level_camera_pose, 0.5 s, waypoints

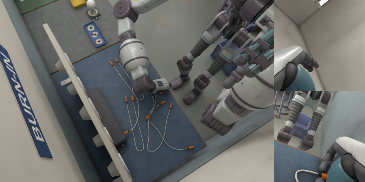R 157 1221 465, 1 100 0, 96 -1 28, 7, tips 24 38 133, 26 78 135, 9 54 93. L 204 375 179, -79 27 -55, 22 96 15, 119, tips 21 14 152, 30 -130 154, 6 -130 154. Base. Camera 2021, 2 94 35, 100 -2 0
R539805366501600500596499528007t500500500i500500500m500500500 L551594295421527445522596515119t500500500i500500500m500500500 B500500500

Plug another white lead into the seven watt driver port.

R539806366500600500596500528003t500502500i500496500
